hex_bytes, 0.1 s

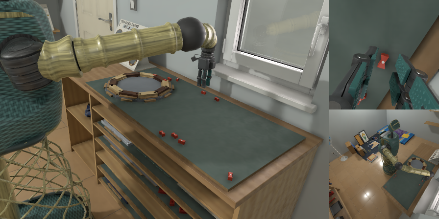R 241 549 1380, 0 100 0, 64 0 77, 30. Base. Camera 625, 2 46 89, 100 -5 0

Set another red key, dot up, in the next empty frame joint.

7D780482E800800800BB6800800800
